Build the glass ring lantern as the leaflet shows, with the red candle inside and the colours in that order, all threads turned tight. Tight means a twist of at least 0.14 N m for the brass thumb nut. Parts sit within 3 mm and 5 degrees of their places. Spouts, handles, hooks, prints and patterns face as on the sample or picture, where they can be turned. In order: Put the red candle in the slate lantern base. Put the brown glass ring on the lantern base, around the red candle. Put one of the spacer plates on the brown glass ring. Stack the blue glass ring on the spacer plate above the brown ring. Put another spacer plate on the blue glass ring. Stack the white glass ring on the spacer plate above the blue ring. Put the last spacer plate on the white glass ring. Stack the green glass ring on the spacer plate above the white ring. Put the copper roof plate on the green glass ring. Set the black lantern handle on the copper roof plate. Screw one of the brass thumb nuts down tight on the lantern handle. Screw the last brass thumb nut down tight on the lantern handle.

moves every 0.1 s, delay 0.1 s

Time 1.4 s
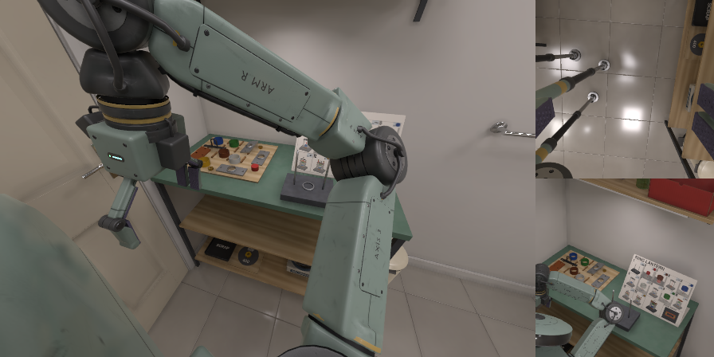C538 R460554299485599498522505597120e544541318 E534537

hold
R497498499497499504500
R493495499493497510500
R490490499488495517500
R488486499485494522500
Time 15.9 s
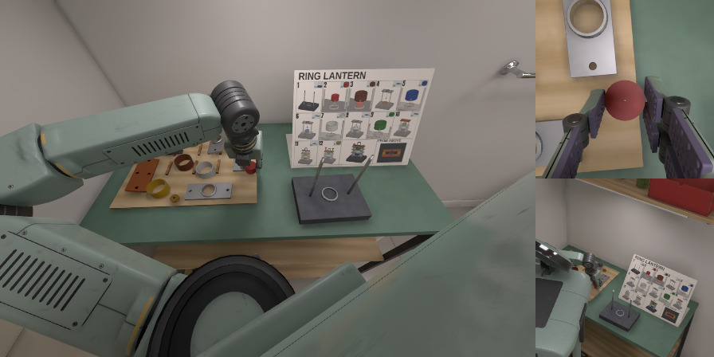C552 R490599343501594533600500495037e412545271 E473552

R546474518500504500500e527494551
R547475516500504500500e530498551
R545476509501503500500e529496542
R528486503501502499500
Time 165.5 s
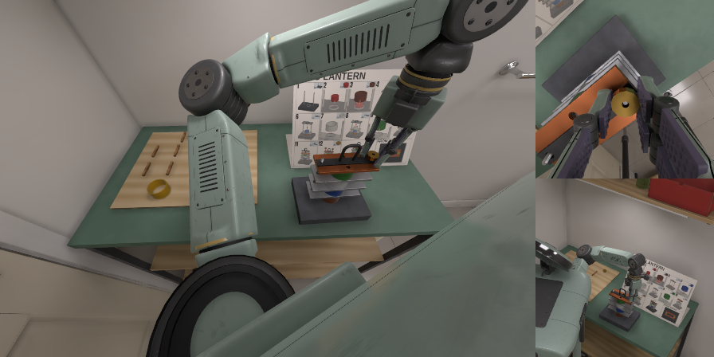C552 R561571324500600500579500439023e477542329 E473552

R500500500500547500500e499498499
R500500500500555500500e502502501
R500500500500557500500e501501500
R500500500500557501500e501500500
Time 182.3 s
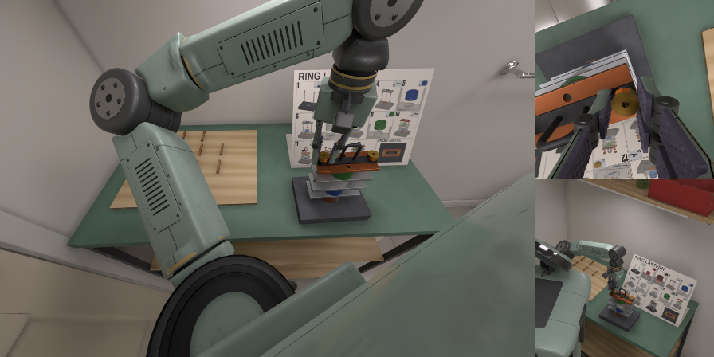C552 R533569322500600500407500537023e448541317 E473552

R500500500500532500500e499495497
R500500500500512500500
hold
hold
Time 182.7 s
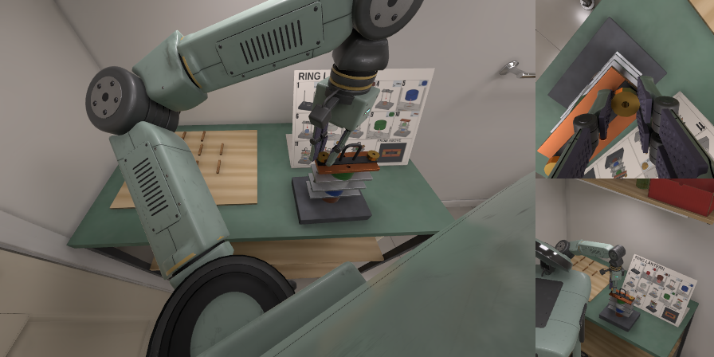C552 R532569322500600500427500569023e448540316 E473552

R501501500501489500510
R501501501501475500508
R500500501500461500500
R500499500500450500500e496482486
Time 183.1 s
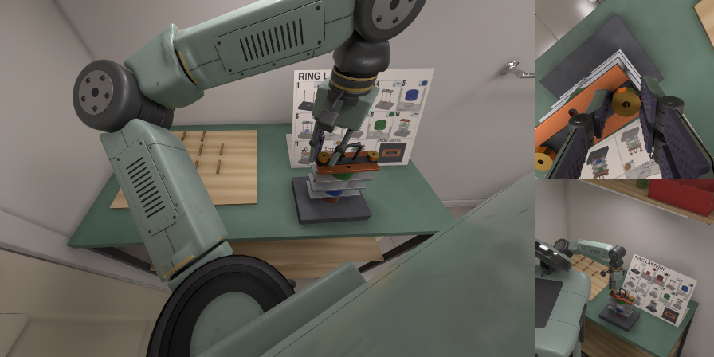C552 R533570322500600501417500555029e447537314 E473552

R500499500500444500500e498490492
R500500501500444500500e499494495
R500500501500444500500e499499499
R500500500500443500500e500500500
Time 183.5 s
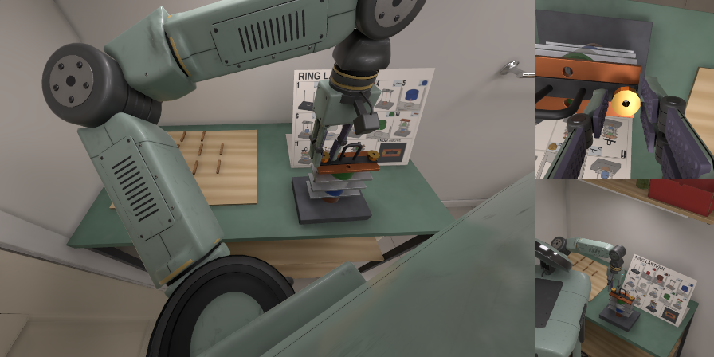C552 R533569322499600500404499472031e446532310 E473552

R500500500500444500500e500502501
R500500500500443500500e500503502
R500500500500443500500e499503502
R500500500501444500500e499498498
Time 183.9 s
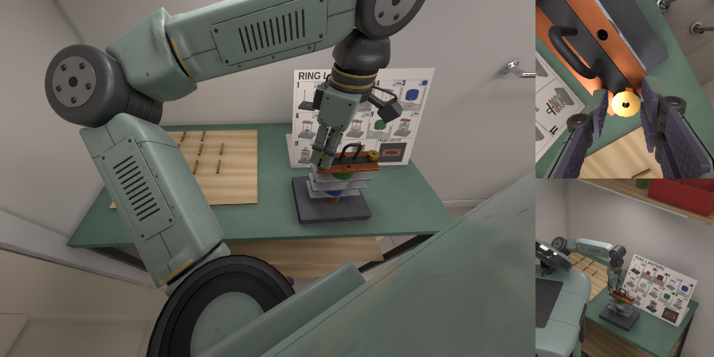C552 R533569322500600499455499410031e447532310 E473552

R500500500501443500500e499499498
R500500500500444500500e499500499
R499500500500444500500e499501500
R499500500500443500500e498499499
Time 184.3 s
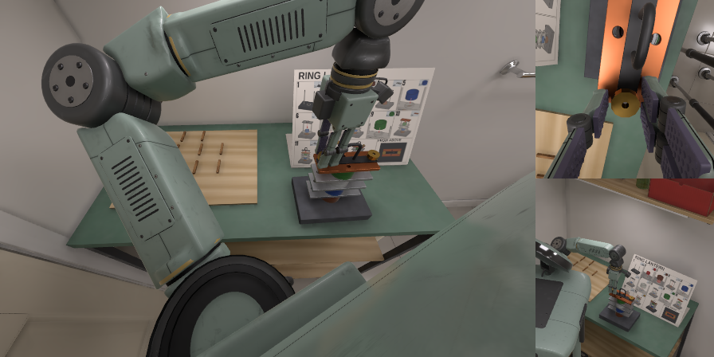C552 R533569322500600499535500406031e446532310 E473552

R500500500500444500500e499502501
R500500500500443500500e499499499
R500500500500443500500e499501500
R500500499501444500500e499500499
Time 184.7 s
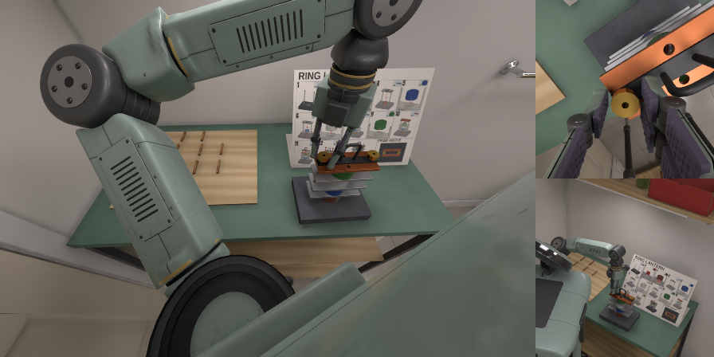C552 R532569322500600499593500463031e446532310 E473552

R500500499501444500500e500501500
R500500500500443500500e500502502
R500500500500444500500e500501502
R500501500500447500500e499495496
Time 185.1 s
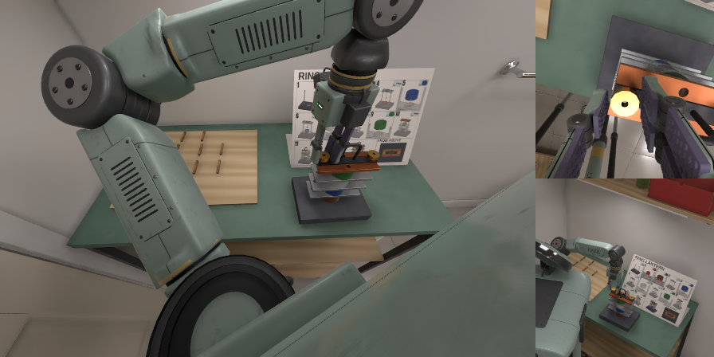C552 R532569322501600500590499543031e446532310 E473552

R500500499500466500500
hold
hold
R500500501
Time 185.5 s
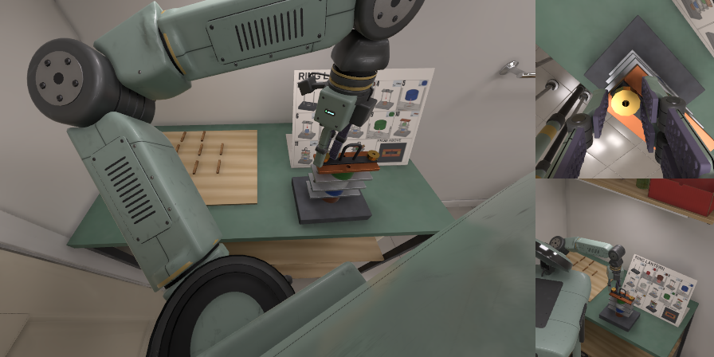C552 R532569322500600500566500575031e446530308 E473552

hold
hold
R500500500500511500487
R500500500500525500500e502516513
